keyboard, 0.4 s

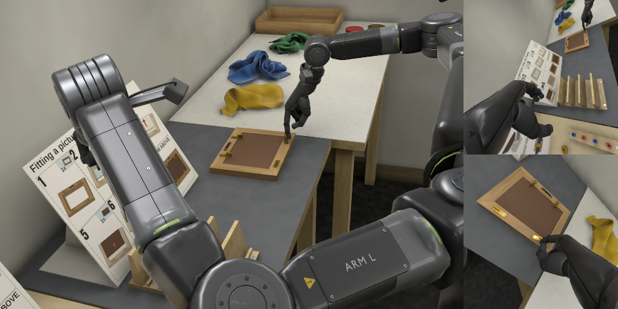R 174 698 1304, 39 91 -13, -87 41 28, 0, tips 33 78 94, 29 109 122, 5 40 64, -10 38 59, -22 38 54. L -192 431 665, 0 100 0, 28 0 -96, 59, tips 15 -10 125, 24 -84 126, 7 -84 126, -10 -41 66, -21 -39 59. Base. Camera 754, -3 51 86, 100 6 0

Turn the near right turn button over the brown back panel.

R> a17 s4
